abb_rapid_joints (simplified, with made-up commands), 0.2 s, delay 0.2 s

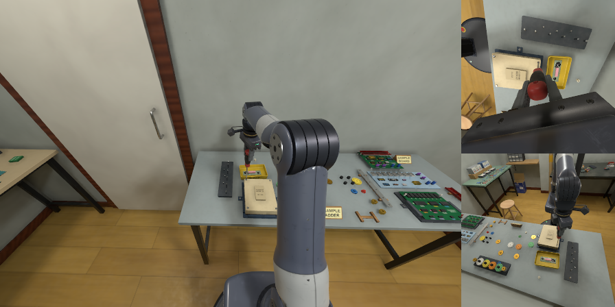R joints -9 37 61 0 81 -106, 580 79 1029, 0 0 -100, 91 41 0, 32. Torso joints 469. Base. Camera 27 155 1504, 77 1 -64, 2 -100 0
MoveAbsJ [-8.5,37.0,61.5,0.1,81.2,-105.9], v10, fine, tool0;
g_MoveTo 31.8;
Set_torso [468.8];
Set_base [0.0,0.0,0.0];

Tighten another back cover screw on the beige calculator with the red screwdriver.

MoveAbsJ [-8.6,37.5,62.5,-0.1,79.6,-88.8], v20, fine, tool0;
g_MoveTo 23.4;
